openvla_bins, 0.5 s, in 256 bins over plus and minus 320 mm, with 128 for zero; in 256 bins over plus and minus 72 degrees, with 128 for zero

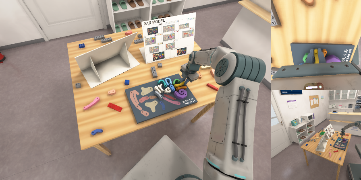R 336 -56 905, 1 53 85, 45 75 -48, 14. Base. Head 48 58. Camera 788, 0 -53 -85

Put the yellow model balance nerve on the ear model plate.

128 131 132 128 128 128 17 128 128 128 128 128
